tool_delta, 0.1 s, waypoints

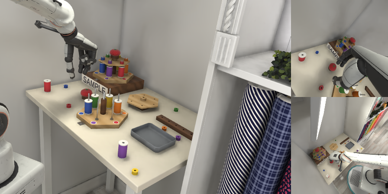R -245 440 1176, 3 100 -1, 41 -1 91, 52, tips 21 30 177, 34 103 178, 9 103 178, -14 57 94, -30 55 84. Camera 587, 5 41 91, 99 -12 0

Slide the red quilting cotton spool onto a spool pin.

R552504507500502495499t500500500i500500500r500500500l500500500
